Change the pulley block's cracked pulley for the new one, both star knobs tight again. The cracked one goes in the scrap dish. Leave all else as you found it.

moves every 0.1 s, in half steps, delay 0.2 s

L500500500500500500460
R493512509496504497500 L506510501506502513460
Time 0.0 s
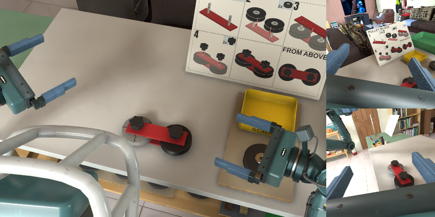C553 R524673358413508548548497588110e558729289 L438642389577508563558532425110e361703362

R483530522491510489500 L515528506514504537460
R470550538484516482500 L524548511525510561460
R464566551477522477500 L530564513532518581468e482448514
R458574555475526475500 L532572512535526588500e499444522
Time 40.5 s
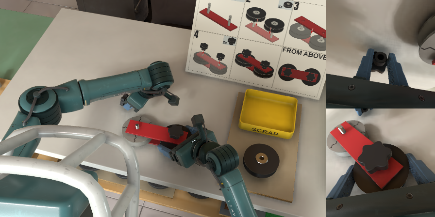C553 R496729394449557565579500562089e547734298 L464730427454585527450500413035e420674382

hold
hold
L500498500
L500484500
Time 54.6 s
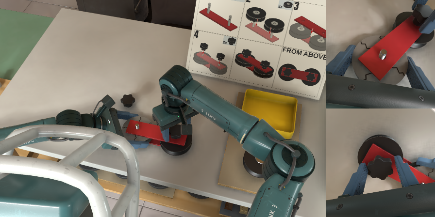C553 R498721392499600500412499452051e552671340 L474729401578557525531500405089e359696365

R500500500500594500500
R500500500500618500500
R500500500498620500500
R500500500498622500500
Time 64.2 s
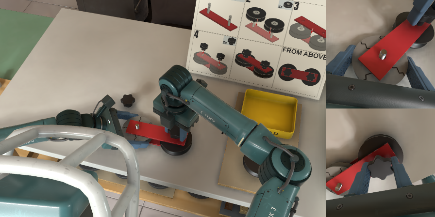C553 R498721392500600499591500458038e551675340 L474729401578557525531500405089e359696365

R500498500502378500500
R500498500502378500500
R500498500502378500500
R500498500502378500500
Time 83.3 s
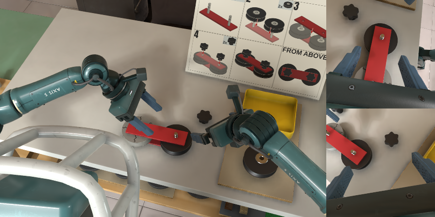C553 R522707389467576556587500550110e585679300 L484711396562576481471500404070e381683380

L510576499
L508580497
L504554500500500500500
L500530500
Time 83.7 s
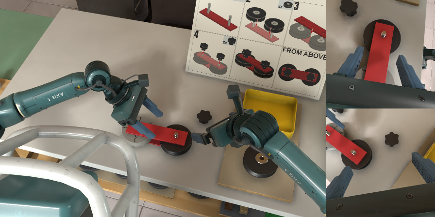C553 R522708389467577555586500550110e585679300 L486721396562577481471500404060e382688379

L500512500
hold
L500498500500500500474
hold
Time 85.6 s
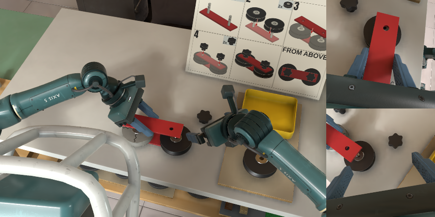C553 R515708390467577555586500550110e582681306 L479716397562577483473500404043e374684377

R405512515 L397488514498492500500e418488455
R405512515 L397488514498492500500e424486453
R407510515 L397488516500490500500
R407512515 L397488516500490500500
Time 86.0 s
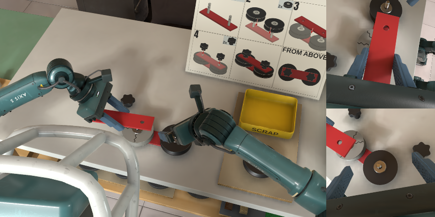C553 R496711393467577555586500550110e572683321 L458713400563577487479500402043e357681368

R411514515 L399488514500492500500
R429520511 L413490512500494500500
R454526505 L433490510500494500500
R478520503 L464494506
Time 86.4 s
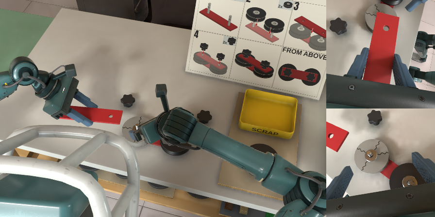C553 R477714396467577556586500550110e560686333 L437711403564577491485500401043e345678358

hold
L500500500
hold
R500506502500500500496
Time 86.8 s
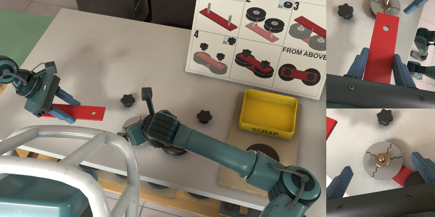C553 R473717397467576556587500550110e557687334 L430710404564577492487500401043e343677355

R495534511
R490564521
R489566524
R488546522
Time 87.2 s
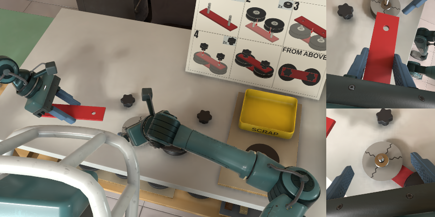C553 R472721398468577555587500550106e556691334 L430710404564577492487500401043e343677355

R493522513
hold
hold
R500500498500500500473
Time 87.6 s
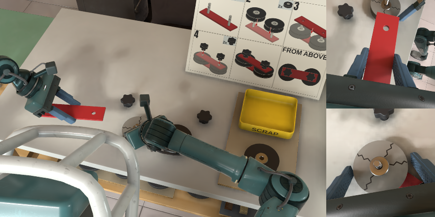C553 R470730402467577555586500550106e553694334 L430710404564577492487500401043e343677355

R500500500
hold
hold
hold
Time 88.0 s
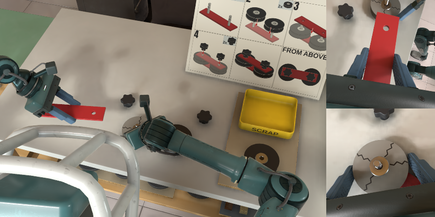C553 R470730402467577555586501550088e553694334 L430710404564577492487500401043e343677355

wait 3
R502484500
R502466500
R500446500
R502438500500502500500
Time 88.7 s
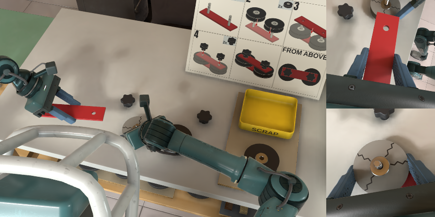C553 R470728402467577555586501550087e553692335 L430710404564577492487500401043e343677355

R512436501500504500500
R531440502500508500500
R565462508498516498500
R598484512496524498500
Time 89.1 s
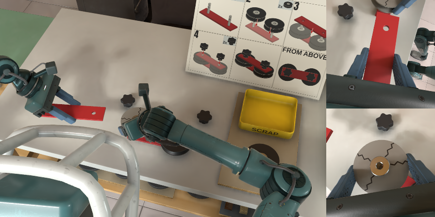C553 R472716402469577556587500548087e555686336 L430710404564577492487500401043e343677355

R617500514496530498500e554490459
R619500514498530500500e551488458
R619498514500530500500
R617498514500530500500
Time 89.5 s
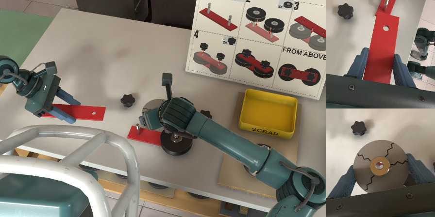C553 R492713405479578559595501532087e565684328 L430710404564577492487500401043e343677355

R619498514500532498500
R617498514500530498500
R617498514500530500500
R619500514502530500500
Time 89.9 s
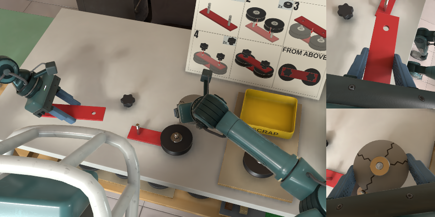C553 R517713408493579561599500511087e573683320 L430710404564577492487500401043e343677355

R618500512504530500500
R618498512504528500500
R616502512504522500500e519492472
R610508513504516500500e517492474
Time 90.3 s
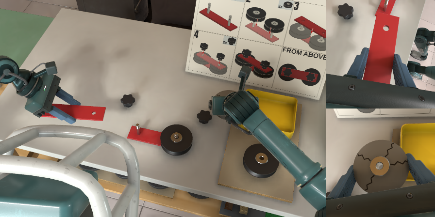C553 R541713411506578563599500490087e578683313 L430710404564577492487500401043e343677355

R594512511
R573512507
R541506503500502500500
R514500500
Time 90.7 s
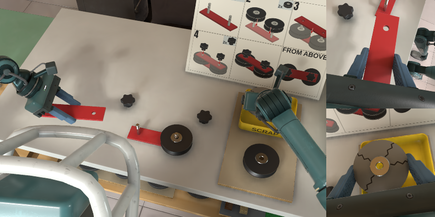C553 R562715413512577563598501480087e581682308 L430710404564577492488500401043e343677355

hold
hold
R495518495
R493538491
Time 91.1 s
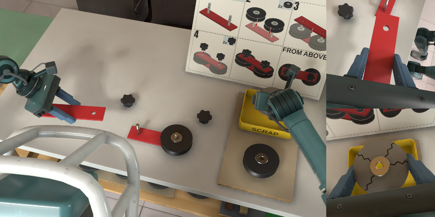C553 R566716414513577563598501479087e581682308 L430710404564577492487500401043e343677355

R495554493
R500552498
R500538500
R500520500
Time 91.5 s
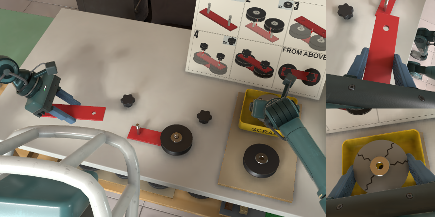C553 R565725413513577563598501480087e581686307 L430710404564577492487500401043e343677355

hold
hold
hold
R500502498500500500511
hold
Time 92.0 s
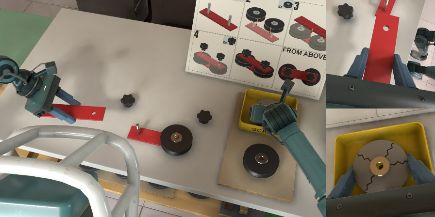C553 R565728413513577563598500480087e580687306 L430710404564577492487500401043e343677355

hold
R500502500
R500490498
R500470496
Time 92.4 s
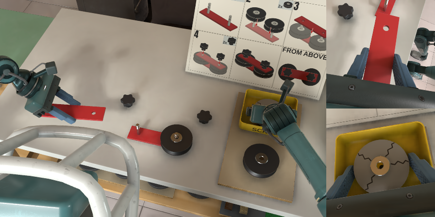C553 R565728413513577563598500480098e580687306 L430710404564577492487500401043e343677355

R499444494
R497426490
R493428473500496500500
R485442445500490500500
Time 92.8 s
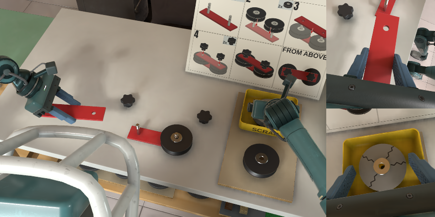C553 R565718411513577563598500480098e581683306 L430710404564577492487500401043e343677355

R478464420498486500512
R475482406498484500500e529480420
R472492401500482500500e526480410
R472494397500480500500e521478405
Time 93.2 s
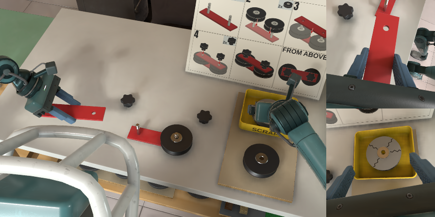C553 R561709397508577563599500488110e587679294 L430710404564577492487500401043e343677355

R472496399498480502500
R472496399500480502500
R473502411500482500500
R480516434500486500500
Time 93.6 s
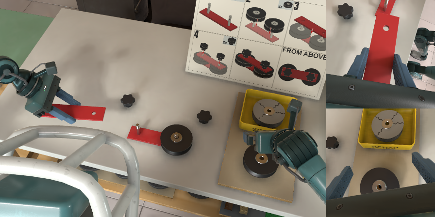C553 R555708376499577564600500502110e590674274 L430710404564577492487500401043e343678355

R488518463
R496512482
hold
R500502500
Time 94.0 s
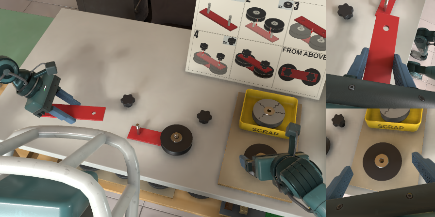C553 R552710366495576564600500508110e589672264 L430710404564577492487500401043e343678355

hold
R499520508500498500496
R498554518
R499570526 L500498500
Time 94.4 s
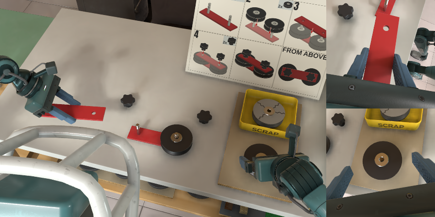C553 R552711367494576564600500508107e589672264 L430710404564577492487500401043e343677355

R499558526
R498534520
R499514510
hold
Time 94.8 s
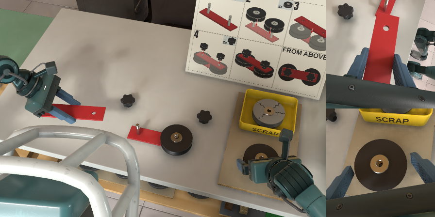C553 R552723372494576564600500509106e590677270 L430710404564577492487500401043e343677355

R500500498
R500500498500500500473
R500500500
hold
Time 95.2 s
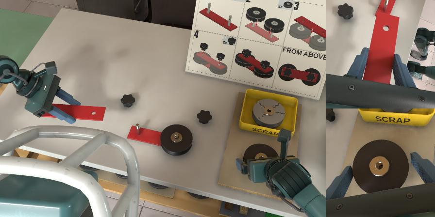C553 R552723372494576564600500509103e590677270 L430710404564577492487500401043e343677355

hold
hold
hold
hold
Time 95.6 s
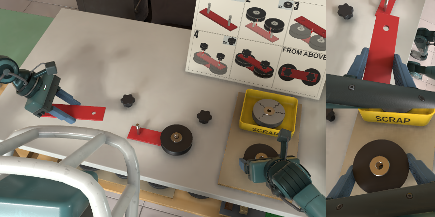C553 R552724372494576564600500509089e590677270 L430710404564577492487500401043e343677355

hold
R500484500
R496468500
R481456506500498500500
R458454515500494500500
R429468527498488500500
R408486535500484500500e492518584
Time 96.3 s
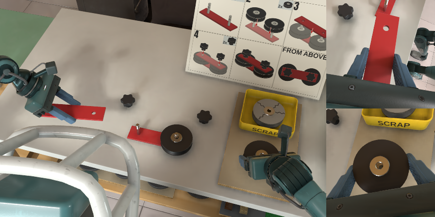C553 R549717373493577564600500510089e590677273 L430710404564577492487500401043e343677355

R398496538500484500500e485518594
R398496538500484500500
R398496536500482500500
R396498537500482500500
